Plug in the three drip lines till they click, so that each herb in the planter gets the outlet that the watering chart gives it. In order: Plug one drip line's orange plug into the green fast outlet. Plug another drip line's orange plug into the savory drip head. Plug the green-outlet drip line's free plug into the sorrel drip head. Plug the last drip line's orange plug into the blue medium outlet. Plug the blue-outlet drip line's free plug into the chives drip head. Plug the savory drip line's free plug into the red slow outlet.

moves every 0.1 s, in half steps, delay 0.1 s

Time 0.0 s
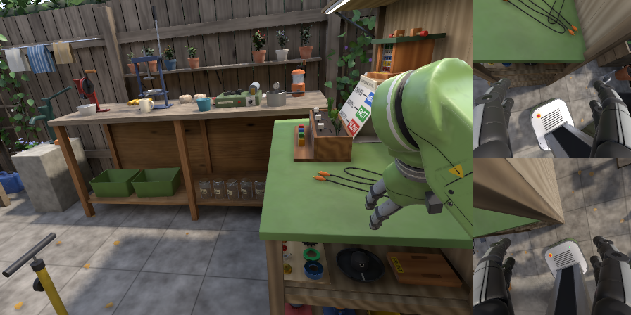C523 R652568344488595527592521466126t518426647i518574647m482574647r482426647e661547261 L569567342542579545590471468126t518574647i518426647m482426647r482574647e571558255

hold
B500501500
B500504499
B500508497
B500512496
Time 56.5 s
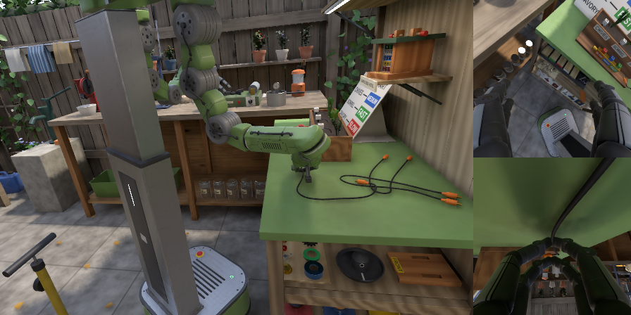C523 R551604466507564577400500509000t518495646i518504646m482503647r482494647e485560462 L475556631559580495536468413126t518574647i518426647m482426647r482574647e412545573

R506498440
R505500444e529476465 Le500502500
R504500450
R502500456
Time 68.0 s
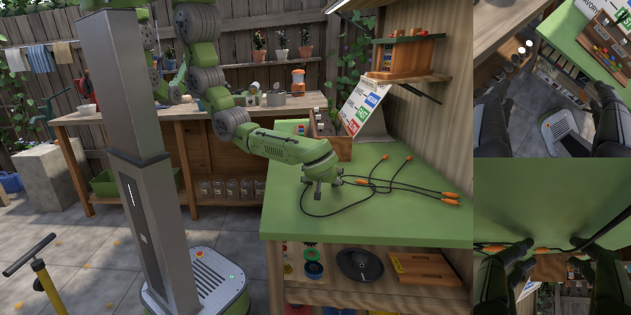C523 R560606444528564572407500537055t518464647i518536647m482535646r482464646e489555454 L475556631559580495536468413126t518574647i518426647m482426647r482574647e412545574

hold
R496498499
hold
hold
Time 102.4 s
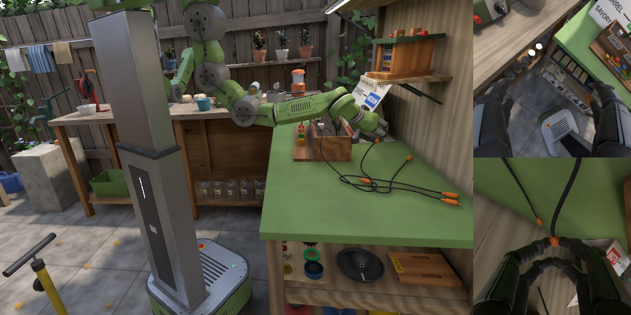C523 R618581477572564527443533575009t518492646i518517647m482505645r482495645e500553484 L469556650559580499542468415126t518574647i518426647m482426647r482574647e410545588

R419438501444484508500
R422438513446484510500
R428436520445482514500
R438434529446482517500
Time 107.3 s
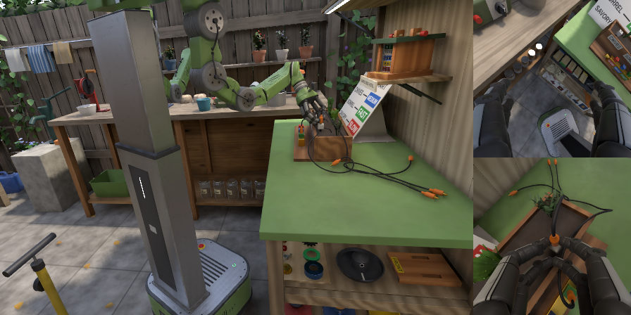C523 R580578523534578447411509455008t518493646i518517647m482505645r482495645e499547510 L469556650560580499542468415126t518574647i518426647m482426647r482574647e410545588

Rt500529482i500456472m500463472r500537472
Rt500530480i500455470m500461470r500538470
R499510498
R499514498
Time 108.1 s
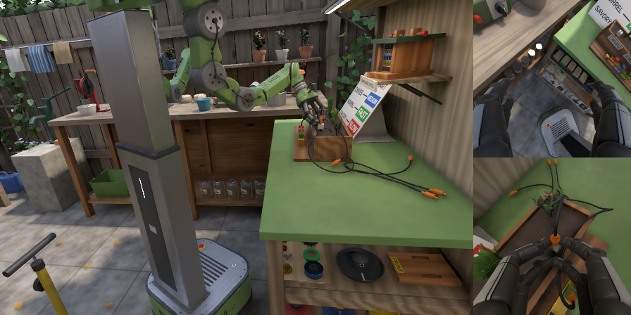C523 R580580523534577447411509456007t519494645i518517647m482505645r482496645e499547511 L469556650560580499542468415126t518574647i518426647m482426647r482574647e410545588

R501524496
hold
R501518496
R499514496
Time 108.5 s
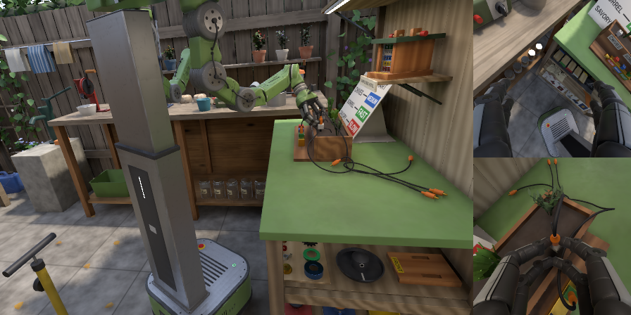C523 R580580523534577446411509455007t519494645i518517647m482505645r482496645e499547511 L469556650560580499542468415126t518574647i518426647m482426647r482574647e410545588

R499508496
R497504495
hold
hold
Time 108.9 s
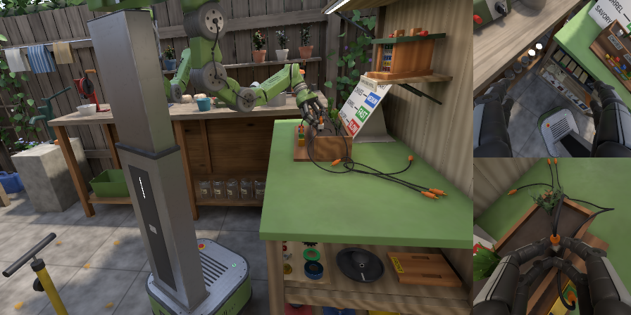C523 R580580523534577447411508455007t519494645i518517647m482505645r482496645e499547510 L469556650559580499542468415126t518574647i518426647m482426647r482574647e410545588

hold
R497502497
R497498497
R497496497
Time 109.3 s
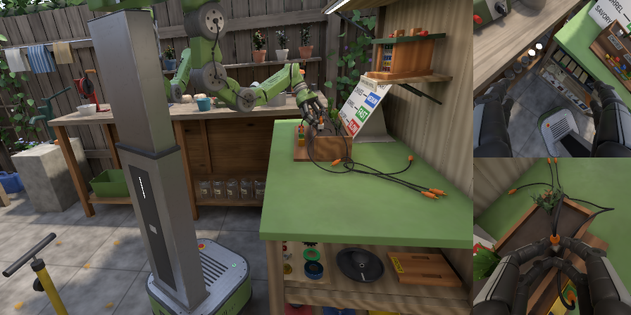C523 R580580523534578447411508455007t519494645i518517647m482505645r482496645e499547510 L469556650559580499542468415126t518574647i518426647m482426647r482574647e410545588

R497494497
R497492497
R497494497
R497498497
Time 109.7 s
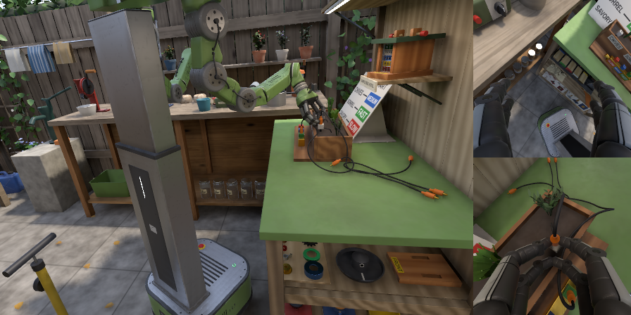C523 R580580523534578448411508455007t518494645i518517647m482505645r482496645e498547510 L469556650559580499542468415126t518574647i518426647m482426647r482574647e410545588

R497502497
R497504497
hold
hold
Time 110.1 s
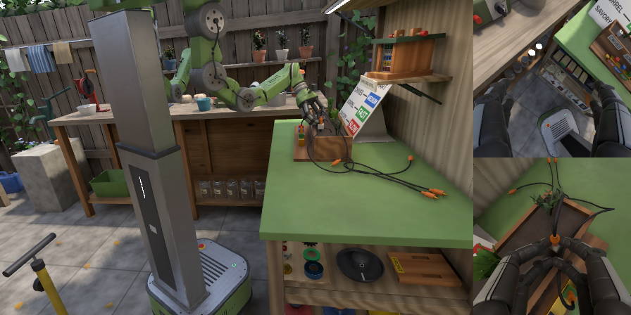C523 R580580523534578447411509455007t519494645i518517647m482505645r482496645e498547510 L469556650559580499542468415126t518574647i518426647m482426647r482574647e410545588

R499498498
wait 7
Rt500529481
Rt500525485i500459475m500466476r500533476
Rt500509494i500476489m500485491r500514491
Rt500492500i500496498m500508500r500492500
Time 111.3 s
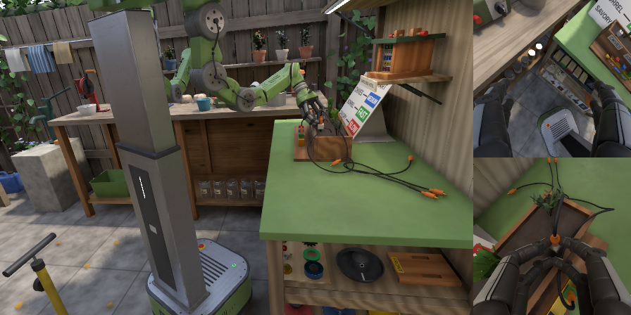C523 R580580523534578447411508455007t518493646i518517647m482505645r482496645e498547510 L469556650559580499542468415126t518574647i518426647m482426647r482574647e410545588

Rt500487501i500503500m500515502r500485502
Rt500488501i500505500m500514502r500486502
Ri500505500
Rt500498500i500502500
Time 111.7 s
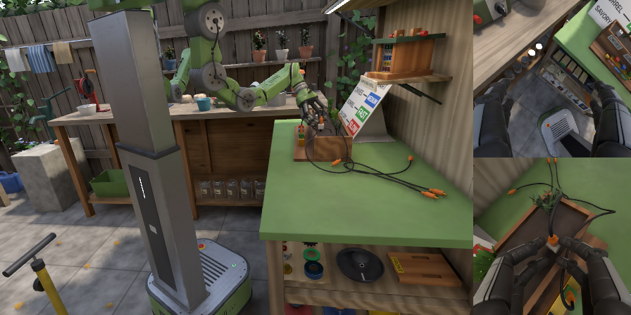C523 R579579523534578447411508455024t518480647i518519647m482518646r482482647e498547510 L469556650559580499542468415126t518574647i518426647m482426647r482574647e410545588

Rt500501500
R495494503
R492484508
R488470515
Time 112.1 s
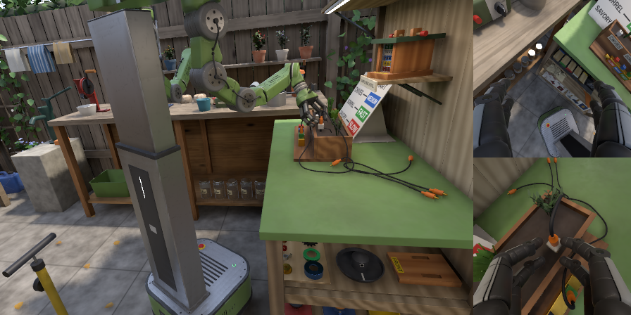C523 R579579524534578447411508455025t518480647i518521646m482520647r482480647e498546510 L469556650559580499542468415126t518574647i518426647m482426647r482574647e410545588

R484456521
R484450521505508495500
R490452516511518489500
R497458505519530482500
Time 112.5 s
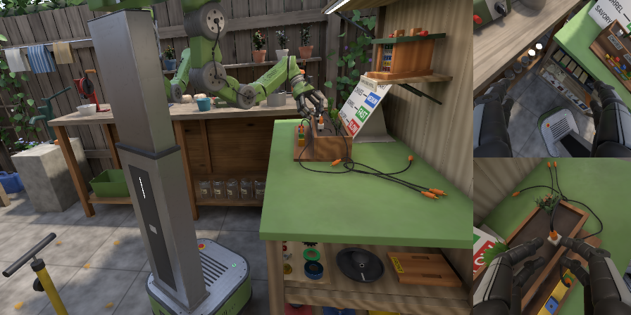C523 R576570528534579448410512459025t518480647i518521646m482520647r482480647e499542513 L469556650559580499542468415126t518574647i518426647m482426647r482574647e410545588

R503464497526538480500
R506470491528542479500
R507474487529544477500e504474493 Le501502502
R506478485529546477500
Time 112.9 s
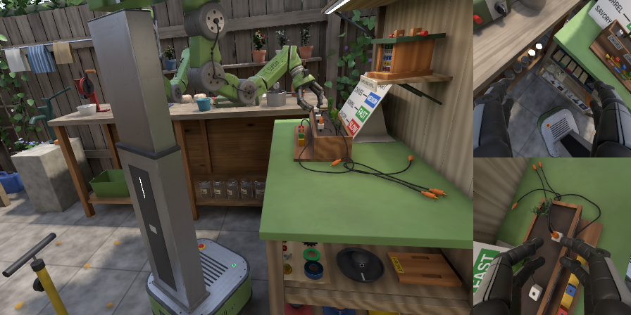C523 R577563528533583454406532490025t518480647i518521646m482520647r482480647e500538511 L469556650559580499542468415126t518574647i518426647m482426647r482574647e410546588

R507478483528546479500
R506482479528546480500
R508482477530546479500
R507486475530546481500
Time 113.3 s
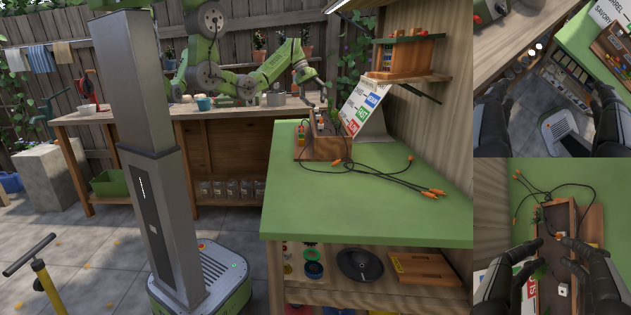C523 R579559525532587461415544530025t518480647i518521646m482520647r482480647e500534508 L469556650559580499542468415126t518574647i518426647m482426647r482574647e410546588

R507486473527546482500
R508488471527548482500
R508488469529548485500
R506490469528548487500
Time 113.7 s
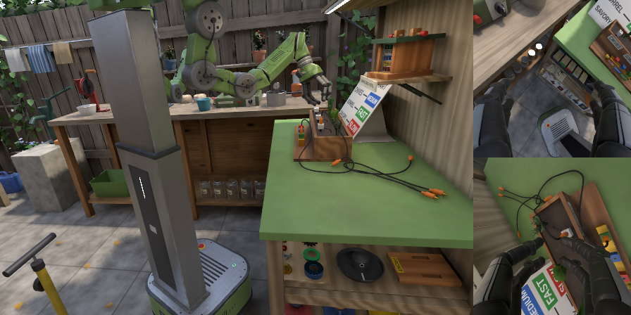C523 R581556519531590469439544566025t518480647i518521646m482520647r482480647e500532505 L469556650559580499542468415126t518574647i518426647m482426647r482574647e410546588

R505492466528548487500
R505494466528548487500
R505496464528550489500
R505498464527550491500
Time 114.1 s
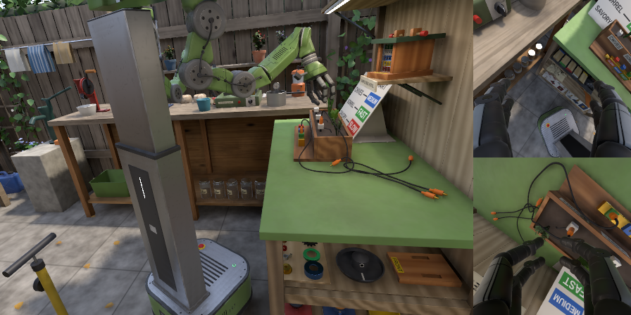C523 R582555513530593478471531591025t518480647i518521646m482520647r482480647e499530501 L469556650559580499542468415126t518574647i518426647m482426647r482574647e410546588

R503498466527550491500e500500485
R503500466527550493500e502504486
R501500463526550495500
R501502463528550497500
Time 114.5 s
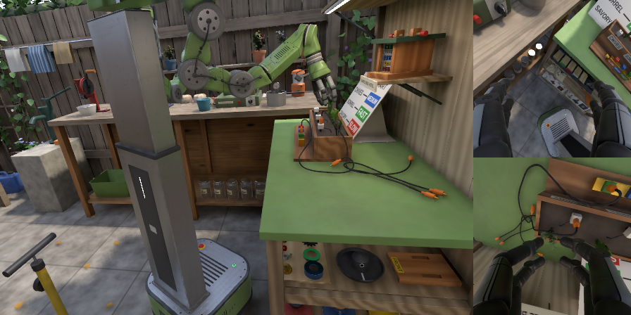C523 R583555506529595486509512599025t518480647i518521646m482520647r482480647e498530497 L469556650559580499542468415126t518574647i518426647m482426647r482574647e410546588

R501504463528550497500
R501504463527552499500e502498486
R499506465525552500500e506504487
R501508465524552502500e504502486
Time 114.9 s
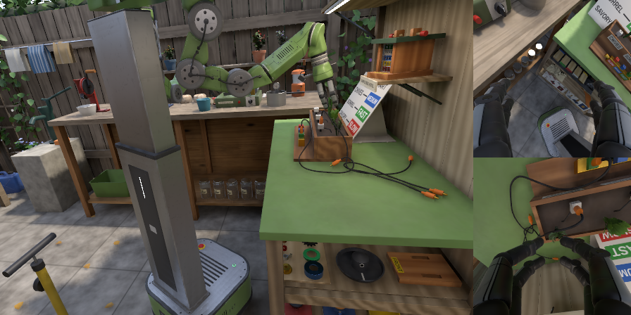C523 R584556498526596495546492588025t518480647i518521646m482520647r482480647e498529494 L469556650560580499542468415126t518574647i518426647m482426647r482574647e410546589

R501508465526552503500e504496486
R498510467526552505500e506500485
R498512468523552506500e508502486
R498514468523552508500
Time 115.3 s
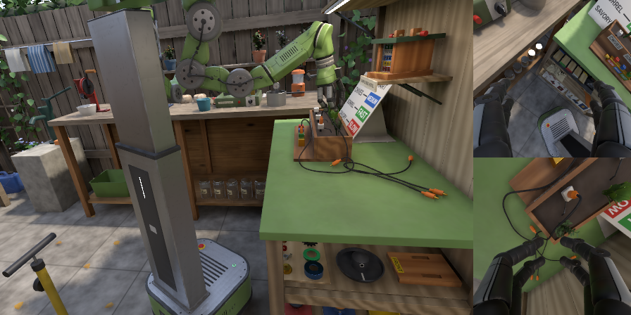C523 R584559491523597504577480561025t518480647i518521646m482520647r482480647e500529491 L469556650559580499542468415126t518574647i518426647m482426647r482574647e410546588

R498514468522550510500
R497516470522552512500e510498486
R499518473520552511500e512500487
R499520473519552513500e512496487
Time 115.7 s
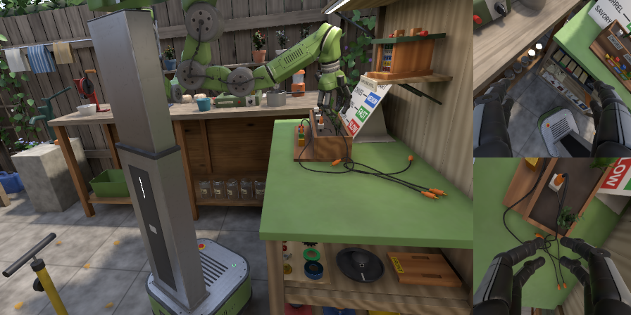C523 R584562485518598512595480523025t518480647i518521646m482520647r482480647e502528488 L469556650559580499542468415126t518574647i518426647m482426647r482574647e410546589

R497520472519552515500
R496522474518552517500
R498522477518552519500
R498524477515552521500
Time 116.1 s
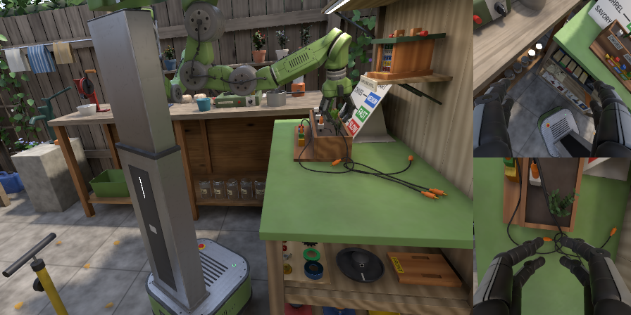C523 R584568480511597521597494478025t518480647i518521646m482520647r482480647e504525485 L469556650559580499542468415126t518574647i518426647m482426647r482574647e410546588

R495524478513550520500
R495524478513550522500
R495524478512552524500
R497524479510552523500
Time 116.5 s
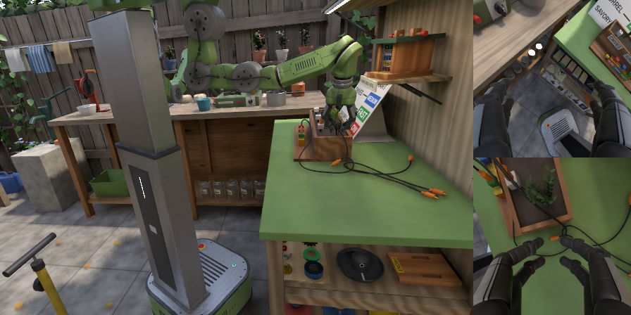C523 R583573476504596527584511447025t518480647i518521646m482520647r482480647e508522481 L469556650559580499542468415126t518574647i518426647m482426647r482574647e410546588

R497524481510550525500
R495526480510550525500
R495526478507550527500e524494479
R495526478507548529500e526502480
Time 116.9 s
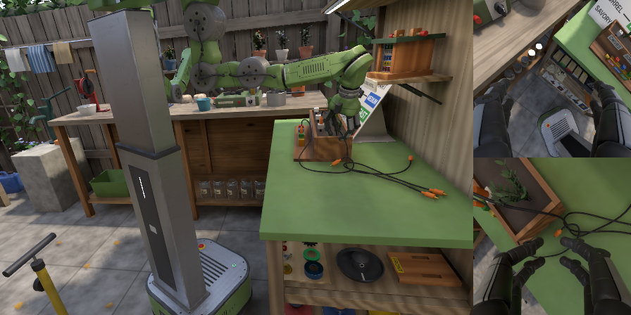C523 R583579472497594534554530422025t518480647i518521646m482520647r482480647e513519477 L469556650559580499542468415126t518574647i518426647m482426647r482574647e410546588

R497526479505546528500e528508479 Le501500502
R495530480504540526500e526514480 Le500498500
R493532478500530523500e524516481 Le500496500
R496524482500518515500e516512488 Le500496500
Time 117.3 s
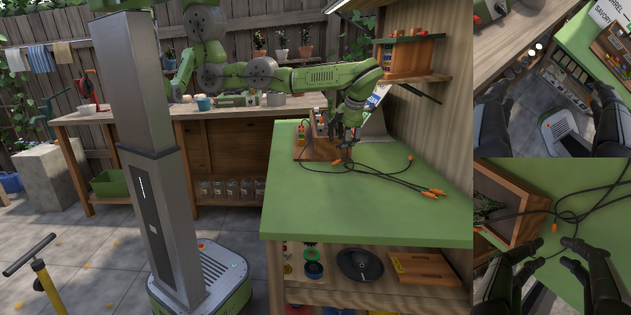C523 R582585467489591540519541411025t518480647i518521646m482520647r482480647e519521472 L469556650559580499542468415126t518574647i518426647m482426647r482574647e410546588

hold
R496500499500502500500
hold
hold
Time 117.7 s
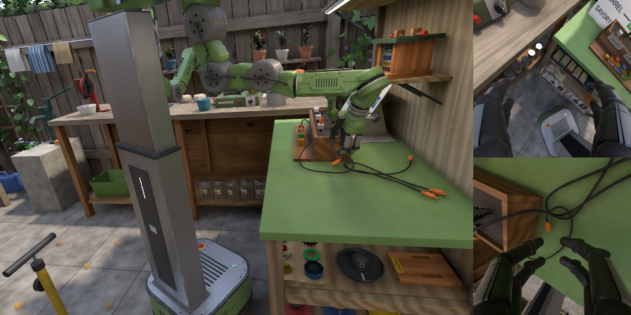C523 R582588466487590541512542410025t518480647i518521646m482520647r482480647e520522472 L469556650559580499542468415126t518574647i518426647m482426647r482574647e410545588

hold
hold
hold
R496498499
hold
